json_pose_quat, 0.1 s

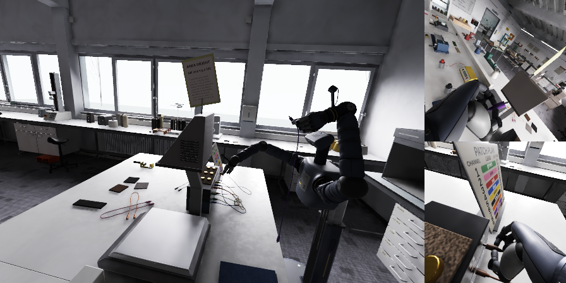R 689 -207 122, 45 5 -89, -8 -99 -9, 2, tips 17 34 106, 19 57 108, 6 45 63, -10 43 56, -22 41 51. L 389 372 673, 82 -43 -38, -43 -90 10, 1, tips 17 -35 106, 19 -57 108, 6 -45 62, -10 -43 56, -22 -42 51. Base. Camera 642 1182 761, 11 -96 -25, -99 -13 7
{"right": {"position": [0.689, -0.207, 0.122], "rotation": [0.034, -0.971, 0.047, -0.230], "gripper": 0.002, "thumb": [0.017, 0.034, 0.106], "index": [0.019, 0.057, 0.108], "middle": [0.006, 0.045, 0.063], "ring": [-0.010, 0.043, 0.056], "little": [-0.022, 0.041, 0.051]}, "left": {"position": [0.389, 0.372, 0.673], "rotation": [0.165, 0.816, -0.155, 0.532], "gripper": 0.001, "thumb": [0.017, -0.035, 0.106], "index": [0.019, -0.057, 0.108], "middle": [0.006, -0.045, 0.062], "ring": [-0.010, -0.043, 0.056], "little": [-0.022, -0.042, 0.051]}, "base": [0.000, 0.000, 0.000]}

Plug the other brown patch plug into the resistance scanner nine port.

{"right": {"position": [0.691, -0.208, 0.122], "gripper": 0.000, "thumb": [0.019, 0.045, 0.100], "index": [0.021, 0.045, 0.101], "ring": [-0.011, 0.042, 0.056], "little": [-0.021, 0.041, 0.051]}, "left": {"position": [0.390, 0.372, 0.673], "gripper": 0.000, "thumb": [0.018, -0.043, 0.102], "index": [0.020, -0.049, 0.103], "ring": [-0.011, -0.044, 0.055], "little": [-0.021, -0.041, 0.051]}}
